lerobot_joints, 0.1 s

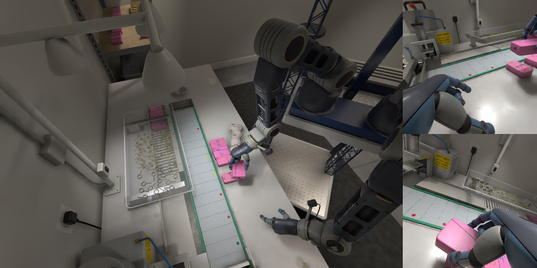R joints 35 53 7 140 6 -57 34, 581 -315 112, 40 21 -89, 46 -89 -1, 32, tips 12 9 105, 13 68 105, 5 37 53, -9 36 48. L joints -15 73 -6 86 -87 -55 81, 677 -129 56, -46 -47 -75, -71 70 0, 44, tips 13 0 105, 13 -78 105, 5 -36 62, -8 -33 56. Torso joints 622. Camera 966 -239 839, -51 -33 -79, -49 87 -5
{"right_j1.pos": 35.0, "right_j2.pos": 52.8, "right_j3.pos": 7.2, "right_j4.pos": 139.6, "right_j5.pos": 5.8, "right_j6.pos": -56.8, "right_j7.pos": 33.7, "right_grip.pos": 39, "right_thumb_x.pos": 12.4, "right_thumb_y.pos": 8.7, "right_thumb_z.pos": 104.6, "right_index_x.pos": 12.9, "right_index_y.pos": 68.3, "right_index_z.pos": 105.5, "right_middle_x.pos": 5.1, "right_middle_y.pos": 37.4, "right_middle_z.pos": 53.3, "right_ring_x.pos": -8.5, "right_ring_y.pos": 35.5, "right_ring_z.pos": 47.6, "left_j1.pos": -14.7, "left_j2.pos": 73.2, "left_j3.pos": -5.6, "left_j4.pos": 86.3, "left_j5.pos": -87.3, "left_j6.pos": -55.1, "left_j7.pos": 81.4, "left_grip.pos": 55, "left_thumb_x.pos": 12.8, "left_thumb_y.pos": -0.1, "left_thumb_z.pos": 104.8, "left_index_x.pos": 13.1, "left_index_y.pos": -78.0, "left_index_z.pos": 105.4, "left_middle_x.pos": 5.2, "left_middle_y.pos": -36.4, "left_middle_z.pos": 62.4, "left_ring_x.pos": -8.3, "left_ring_y.pos": -33.4, "left_ring_z.pos": 55.5, "t1.pos": 622.3}

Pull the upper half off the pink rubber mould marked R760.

{"right_j1.pos": 30.2, "right_j2.pos": 56.1, "right_j3.pos": 9.2, "right_j4.pos": 137.6, "right_j5.pos": 5.4, "right_j6.pos": -58.1, "right_j7.pos": 31.7, "right_grip.pos": 20, "right_thumb_x.pos": 13.5, "right_thumb_y.pos": 25.2, "right_thumb_z.pos": 102.6, "right_index_x.pos": 14.6, "right_index_y.pos": 51.3, "right_index_z.pos": 102.5, "right_middle_x.pos": 5.1, "right_middle_y.pos": 37.5, "right_middle_z.pos": 53.3, "right_ring_x.pos": -8.5, "right_ring_y.pos": 34.8, "right_ring_z.pos": 48.1, "left_j1.pos": -14.7, "left_j2.pos": 73.8, "left_j3.pos": -5.5, "left_j4.pos": 85.9, "left_j5.pos": -87.3, "left_j6.pos": -55.0, "left_j7.pos": 81.2, "left_grip.pos": 55, "left_thumb_x.pos": 12.9, "left_thumb_y.pos": 0.2, "left_thumb_z.pos": 104.8, "left_index_x.pos": 13.1, "left_index_y.pos": -78.1, "left_index_z.pos": 105.4, "left_middle_x.pos": 5.0, "left_middle_y.pos": -36.4, "left_middle_z.pos": 62.9, "left_ring_x.pos": -8.4, "left_ring_y.pos": -33.3, "left_ring_z.pos": 55.5, "t1.pos": 622.4}
